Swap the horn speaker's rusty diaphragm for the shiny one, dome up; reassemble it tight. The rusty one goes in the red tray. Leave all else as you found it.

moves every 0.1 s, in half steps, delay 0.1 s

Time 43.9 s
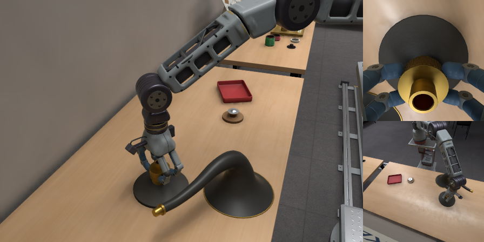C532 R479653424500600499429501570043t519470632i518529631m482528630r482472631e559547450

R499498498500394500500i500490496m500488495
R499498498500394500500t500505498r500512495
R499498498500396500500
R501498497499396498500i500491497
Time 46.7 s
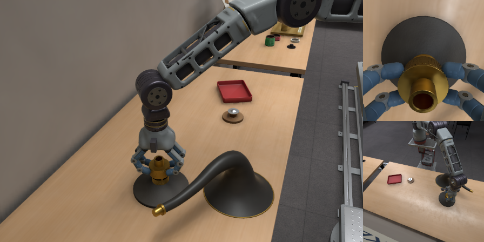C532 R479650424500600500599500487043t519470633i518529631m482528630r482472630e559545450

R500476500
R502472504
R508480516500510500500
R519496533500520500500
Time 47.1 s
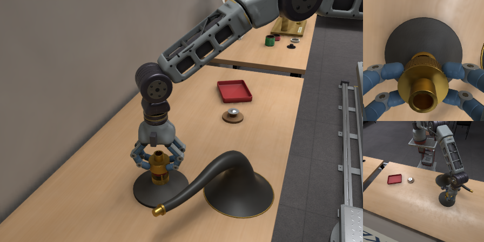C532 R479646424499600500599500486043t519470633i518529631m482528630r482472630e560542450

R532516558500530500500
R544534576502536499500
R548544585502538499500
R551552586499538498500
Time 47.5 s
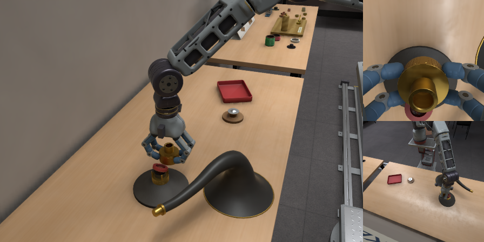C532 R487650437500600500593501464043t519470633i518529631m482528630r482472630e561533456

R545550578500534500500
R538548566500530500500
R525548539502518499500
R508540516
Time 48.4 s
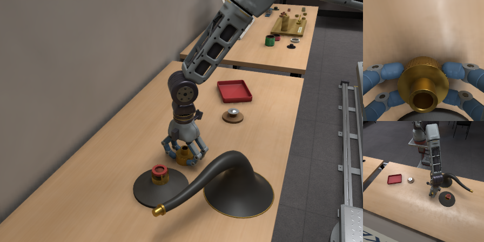C532 R496665454500600501581500441043t519470632i518529631m482528630r482472630e559533465

Rt500505499i500492498m500492498r500508498
Rt500500501i500500501m500500501r500500501
Rt500499501i500501500m500501500r500499500
Rt500499502
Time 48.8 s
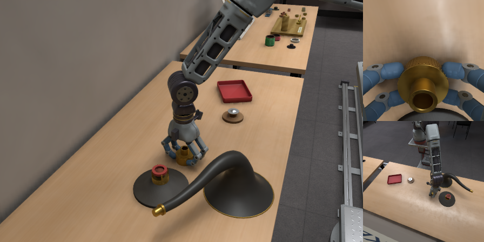C532 R496665454500600501581500442043t519470633i518529631m482528630r482472631e559533465

Rt500498503i500501500m500501500r500499500
Rt500496505i500503500m500503500r500497500
Rt500494506i500508506m500508506r500492506
Rt500497503i500508507m500508507r500491507
Rt500499499i500504505m500505505r500495505
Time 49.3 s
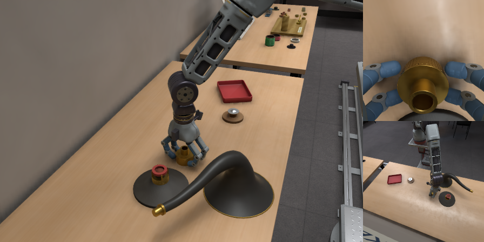C532 R496665454500600500581500442055t519464639i518535634m482534633r482466634e559533465

Rt500498498i500500501r500500501
R500494500t500500498
R500480500
R500464500
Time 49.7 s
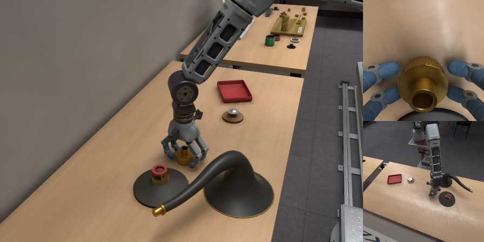C532 R496664454500600500581500442057t519464637i518537637m482537637r482463636e559533465

R500448500
R495444494500506500500
R490450485500518500500
R483458471500526500500
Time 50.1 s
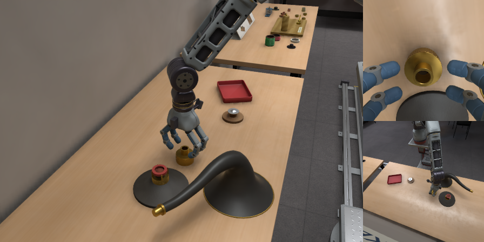C532 R495653452500600500578500437057t519464637i518537637m482537637r482463636e562524465

R476460458500530500500
R472464449500532500500
R471470448500534500500
R470476446500534500500
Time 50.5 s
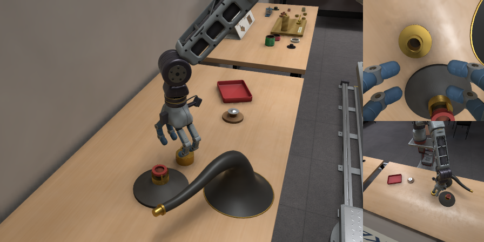C532 R490646444500600500563500422057t519464637i518537637m482537637r482463636e562524461

R469482444500534500500
R468492442500532500500
R466498443500532500500
R471502448500528500500
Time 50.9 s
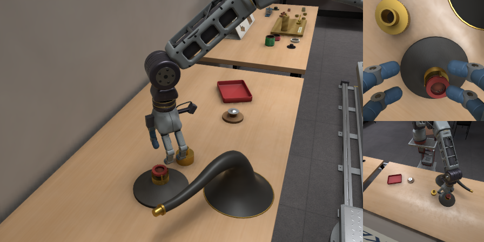C532 R484643431500600500542500409057t519464637i518537637m482537637r482463636e562531455

R476504458499522503500
R484504472499514503500
hold
R499500498500502500500
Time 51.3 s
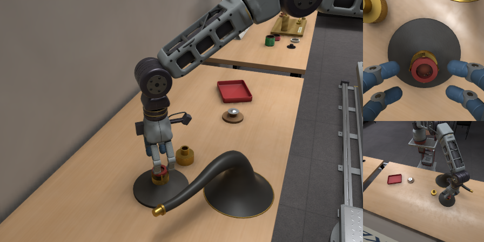C532 R479643424500600500528500404057t519464637i518537637m482537637r482463636e560540450

hold
hold
R498520501500502500500t500503495i500496495m500496495r500504495
R499538498500504500500t500506494i500493494m500492494r500505494
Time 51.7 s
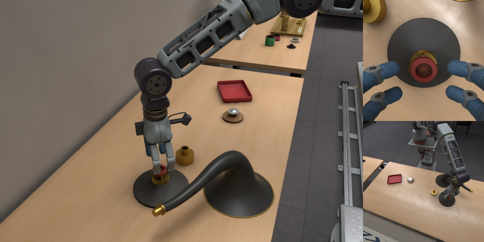C532 R479643424500600500528500404057t519464637i518537637m482537637r482463636e560540450

R499542498500504500500t500509495i500495495m500495495r500505495
R500530500t500502498i500496498m500496498r500505498
R500516500i500497499m500497499r500504499
Ri500496500m500496500r500504500
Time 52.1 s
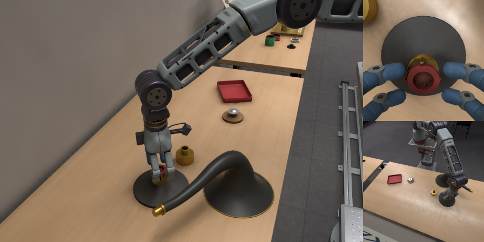C532 R479651423500600500526500403044t519471631i518530631m482530631r482470631e559546450

R500500500t500501500r500503500
Rt500503500i500498500m500498500
Ri500498500
Rt500505500i500495500m500496500r500504500
Rt500505500i500495500m500495500r500505500
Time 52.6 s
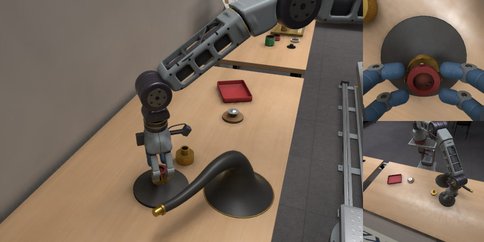C532 R479651423500600500526500403039t519472631i518527631m482527631r482473631e559546450

Ri500495500m500495500r500505500
Rt500503500i500495500m500495500r500505500
Rt500503500i500495500m500495500r500505500
Ri500495500m500495500r500505500
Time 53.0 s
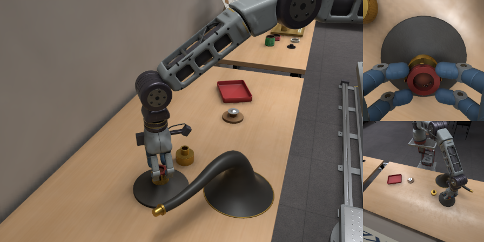C532 R479651423500600500526500403029t519477631i518521631m482522631r482479631e559546450

Rt500503500i500499500m500495500r500501500
Rt500504499i500500499m500500499r500500499
Rt500500499i500497498m500498498r500503498
Rt499502498i500494497m500494497r500506497
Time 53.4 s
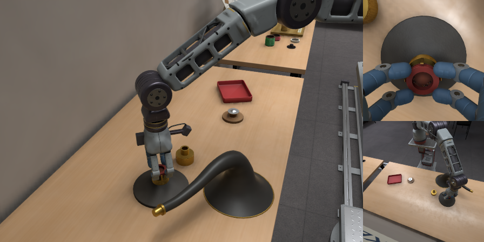C532 R479651423500600500526500403025t519479631i518520631m482519632r482479631e559546450

Rm500494498
R500498500
R500488500m500495498
R499476503i500495498r500505498
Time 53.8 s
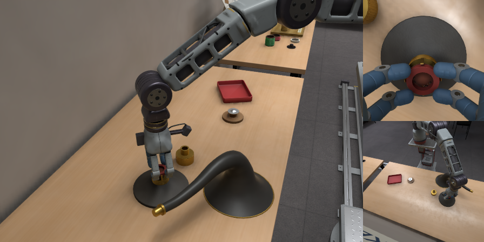C532 R479651423500600500526500403026t518478631i518520631m482519631r482479631e559546450

R498472521
R493478547
R487492576
R485508598
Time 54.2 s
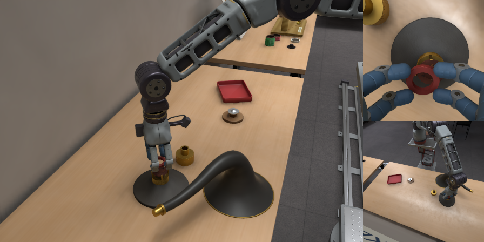C532 R478646428500600500526500403026t518478631i518520631m482519631r482479631e559541453

R483520608
R483530608
R483542603
R483550599
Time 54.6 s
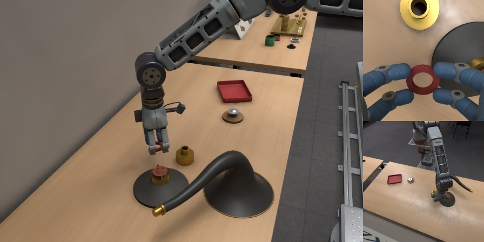C532 R475650450500600500526500403026t518478631i518520631m482519631r482479631e556542464

R487556588
R490556577
R493552547
R496544518
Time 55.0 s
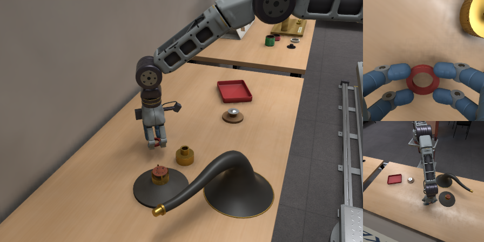C532 R472661469500600500526500403026t518478631i518520631m482519631r482479631e553552475

R499526503
R501510502
hold
hold
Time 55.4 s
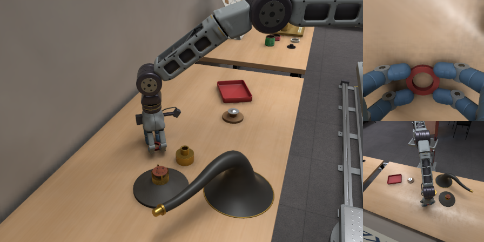C532 R471667472500600500526500403026t518478631i518520631m482519631r482479631e553557476

Rt500502499i500497499m500497499r500503499
R500502500500502500500t500501500i500499500m500499500r500501500
Rt500499500i500501500m500501500r500499500
hold
Rt500498500i500502500m500502500r500498500
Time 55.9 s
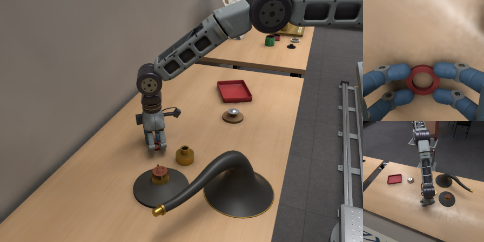C532 R471667472500600500525500403026t518478631i518520631m482519631r482479631e553557477

Rt500498500i500502500m500502500r500498500
Rt500495500i500505500m500505500r500495500
Ri500506500m500507500r500495500
Rt500497500
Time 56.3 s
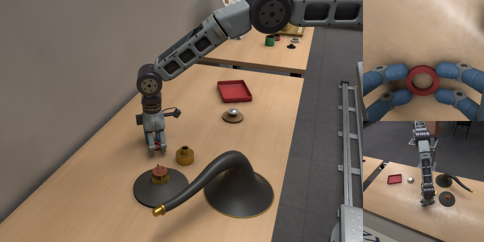C532 R471667472500600500525500403033t518474631i518523631m482523631r482476631e553557476

hold
R500498500t500501500i500500499m500500499r500501500
R500486500t501500500i500501500m500501500r500499500
R501472497
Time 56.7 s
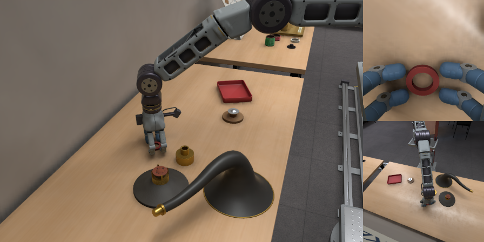C532 R471667472500600500525500403038t518473631i518526631m482527631r482474631e553557476

R502462486i500501500m500501500
R504458469
R507452444
R512452427t499500500
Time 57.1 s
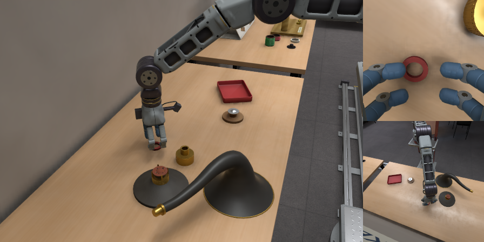C532 R472657465500600500525500403039t519472631i518527631m482528631r482472631e554548473

R514454414
R515456411
R514462409
R513472408499498498500
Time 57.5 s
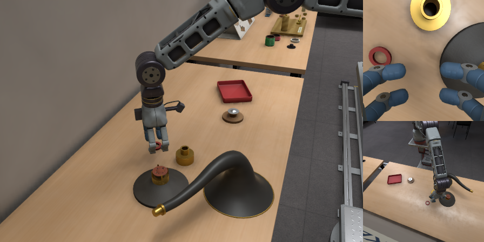C532 R475649449500600501525501403039t518472631i518527631m482528631r482472631e556541465

R514480405
R516486409
R513492424
R507496444
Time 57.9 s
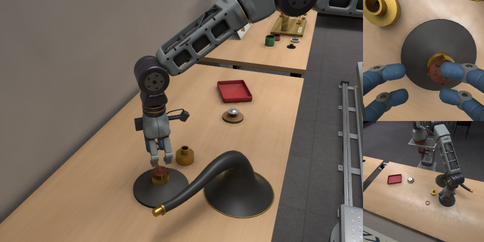C532 R478645429500600500526500403039t518472631i518527631m482528631r482472631e559540454

R505498470
R502498490
hold
hold
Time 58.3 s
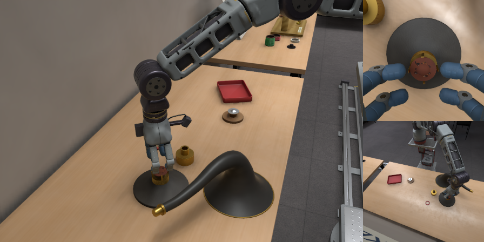C532 R479644424500600500526500403039t518472631i518527631m482528631r482472631e560541450

R500520500
R500540500
R501544502
R500532500
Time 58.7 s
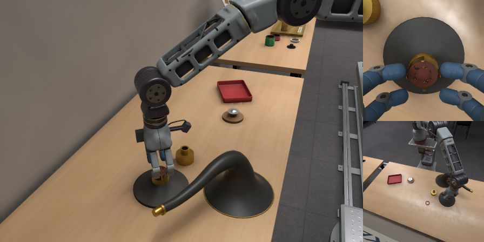C532 R479650424501600500526500403039t518472631i518527631m482528631r482472631e559544450

R500518500
hold
hold
hold
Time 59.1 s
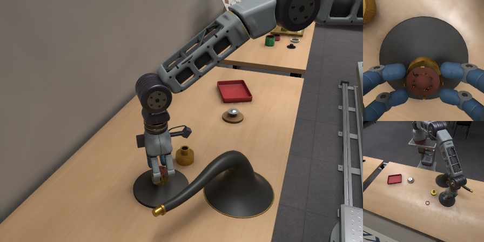C532 R479653424500600500526500403039t518472631i518527631m482528631r482472631e559547450

Rt500502500i500498500m500498500r500502500
Rt500505500i500495500m500495500r500505500
Rr500505500
Rt500504500i500495500m500495500r500505500
Ri500495500m500495500r500505500
Rt500502500i500495500m500495500r500505500
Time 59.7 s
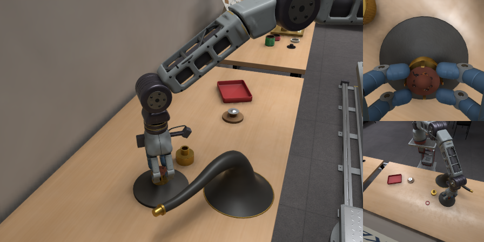C532 R479653424500600500526500403029t518477631i518522631m482522631r482478631e559547450

Rt500502500i500495500m500495500r500505500
Rt500503500i500495500m500495500r500505500
Rt500504500i500501500m500499500r500500499
Rt500499500i500499500m500499500r500501499
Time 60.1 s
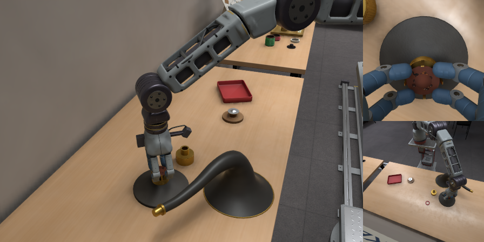C532 R479652424500600500526500403022t518480631i518518631m482518631r482481631e559547450

Rt500502498i500495498m500496498r500505498
Rt500503498i500493497m500493497r500507497
R500500500
R500486500
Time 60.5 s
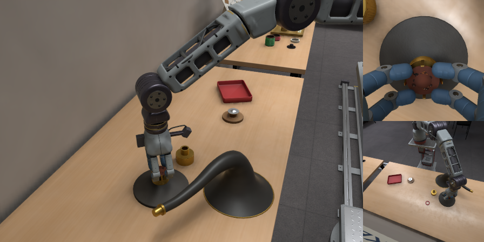C532 R479653424500600500526500403022t518480631i518518630m482517630r482482630e559547450

R502472504
R512470523
R522480547
R535490572
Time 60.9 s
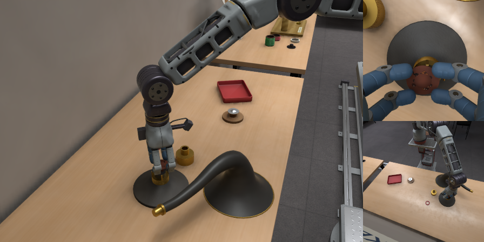C532 R481648427500600500525500403022t518480631i518518630m482517630r482482630e560542451

R546500589
R549506599
R549506599
R550506598
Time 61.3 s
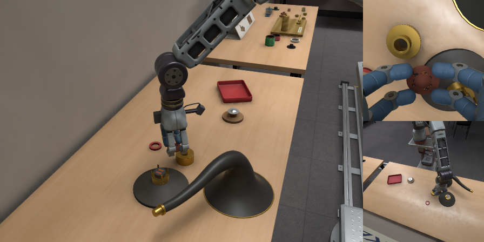C532 R490648446500600500525500403022t518480631i518518630m482517630r482482630e561527460

R550506598
R548508597
R548506597
R549506599
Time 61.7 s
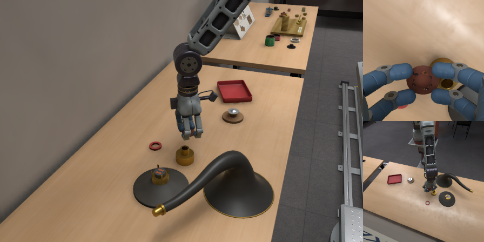C532 R501649467500600500525500403022t518480631i518518630m482517630r482482630e564518472

R550506598
R549506599
R549506599
R549506599
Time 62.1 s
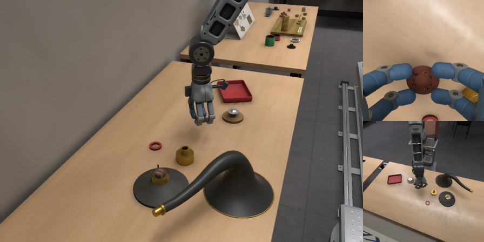C532 R511651489500600500525500403022t518480631i518518630m482517630r482482630e566512485

R549508596
R549508596
R549506599
R549506599
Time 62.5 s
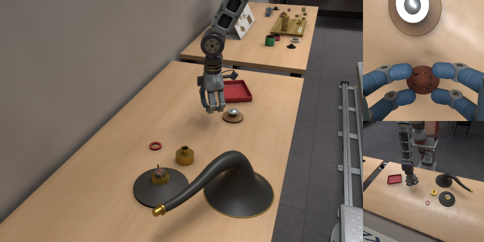C532 R522652510500600500525500403022t518480631i518518630m482517630r482482630e569509499

R550506598
R550506598500500500500
R549506599
R548508597
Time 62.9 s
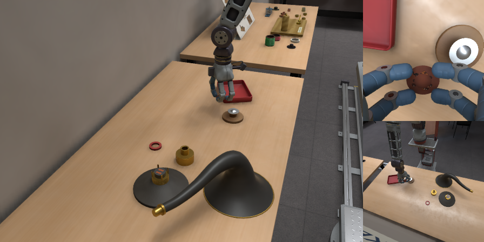C532 R532654532500600500525500403022t518480631i518518630m482517630r482482630e574508513

R548508597
R549508599
R549506594
R540504578
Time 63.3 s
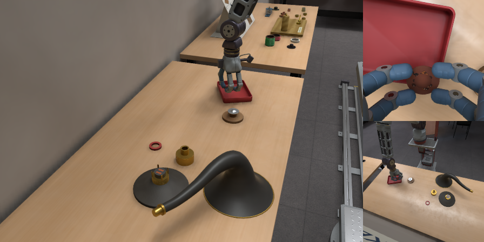C532 R543655553500600500525500403022t518480631i518518630m482517630r482482630e580509528

R528504560
R515502533
R505500511
hold
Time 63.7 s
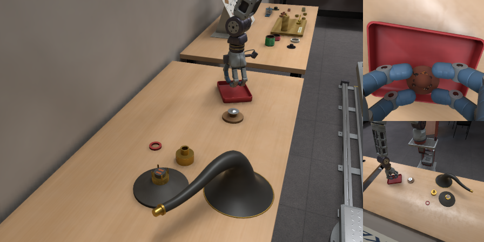C532 R548656563500600500525500403022t518480631i518518630m482517630r482482630e585510537

hold
R501524502
R502548504
R502554504
R501540502
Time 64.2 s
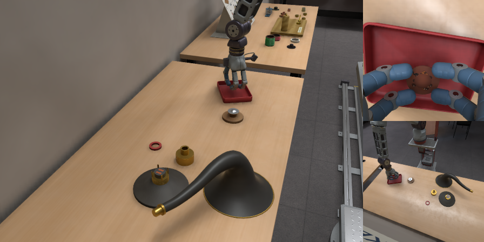C532 R548661564500600500525500403022t518480631i518518630m482517630r482482630e583514538

R500522500
hold
hold
hold
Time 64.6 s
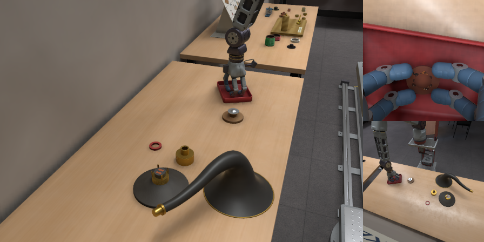C532 R549666564500600500525500403022t518480631i518518630m482517630r482482630e582519540

hold
Rt500501499i500497499m500498499r500503499
Rt500496500i500504500m500505500r500496500
Rt500493500i500509500m500510500r500492500
Rt500492500i500510500m500511500r500490500
Rt500496500m500507500r500493500
Ri500503500r500497500
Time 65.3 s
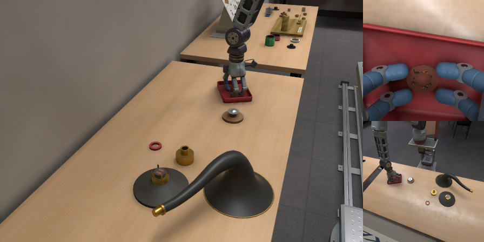C532 R549666564500600500525500403034t518474631i518524630m482524630r482476630e582519540

hold
R500498500
R500484500t500497500i500503500m500503500r500497500
R498468496
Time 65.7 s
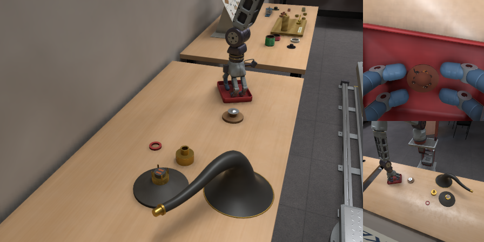C532 R549666564500600500525500403038t518473631i518527630m482527630r482473630e582519539

R496462475500498500500
R490466446
R487474419500496500500
R483482401
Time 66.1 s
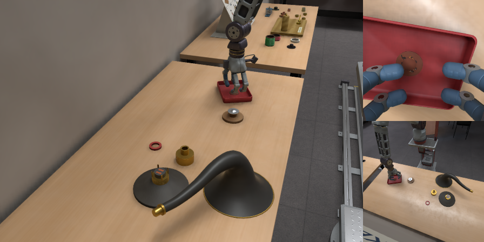C532 R547658556500600501526501404044t518470631i518530630m482530630r482470631e582512535

R483484392499496498500
R482484390500496500500
R484484391500496500500
R484486396
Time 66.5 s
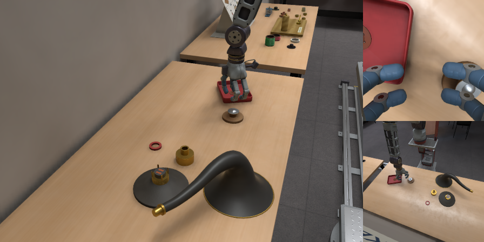C532 R543654530500600501530501405044t518470631i518530630m482530630r482470631e577505516

R486488411497498499500
R490490433498496501500
R495494464
hold
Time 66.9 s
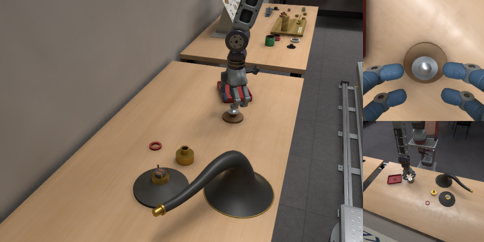C532 R541652516500600501532501405044t518470631i518530630m482530630r482470631e576502507

hold
R500500500
R500504500t500503500i500498500m500498500r500502500
R503522505
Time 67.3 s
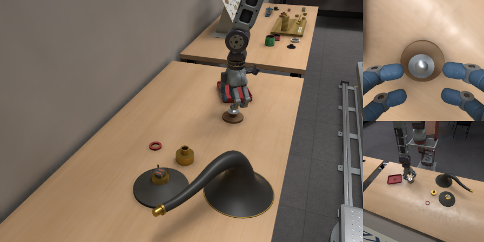C532 R541652515500600500532500405044t518470631i518530630m482530630r482470631e576502506

R506540508t500507499i500493498m500493498r500507498
R504544507t500501500i500498500m500498500r500502500
R501534502t500503498i500495498m500495498r500506498
R500520500t500498500i500501501m500502501r500498501
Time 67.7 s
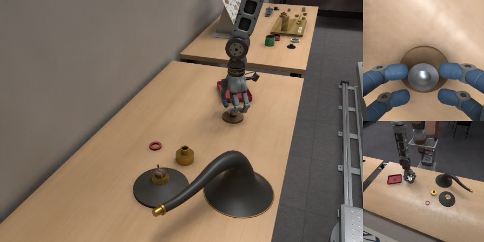C532 R542660516500600500532500405035t518475630i518526630m482526630r482474630e572508508

hold
Rr500497501
hold
Rt500502500i500499500m500498500r500502500
Rt500506500i500495500m500495500r500505500
R500500500500502500500
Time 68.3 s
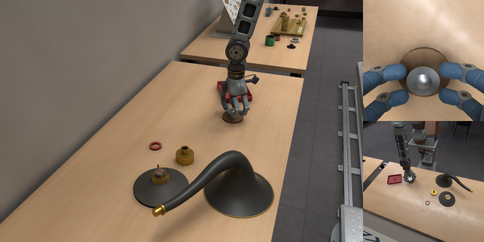C532 R542661516500600500532500405037t518474630i518526630m482527630r482473630e571510508

Ri500495500m500495500r500505500
Ri500495500m500495500r500505500
Ri500495500m500495500r500505500
Rt500502500i500495500m500495500r500505500
